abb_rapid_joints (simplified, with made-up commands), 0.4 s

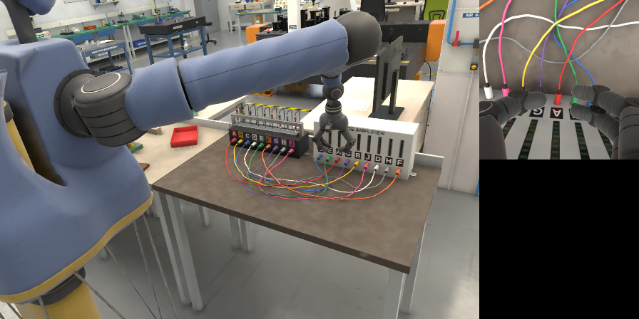R joints 103 45 -123 86 -62 7 38, 877 -426 110, 11 1 -99, -5 100 0, 33, tips 0 -29 158, 15 26 160, -15 27 160. Torso joints 794. Base. Camera -346 -898 779, 70 55 -47, 57 -81 -10
MoveAbsJ [103.3,45.4,-123.2,85.7,-62.0,7.0,37.5], v10, fine, tool0;
g_MoveTo 33.4;
Set_thumb [0.0,-29.1,158.4];
Set_index [15.2,26.3,160.3];
Set_middle [-15.2,27.3,159.6];
Set_torso [794.5];
Set_base [0.0,0.0,0.0];

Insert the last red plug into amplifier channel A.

MoveAbsJ [108.8,52.6,-122.2,99.4,-68.1,5.1,42.4], v300, fine, tool0;
g_MoveTo 40.0;
Set_thumb [0.0,-32.0,158.5];
Set_index [15.2,30.8,159.5];
Set_middle [-15.2,30.6,159.6];
Set_base [0.1,0.0,0.0];
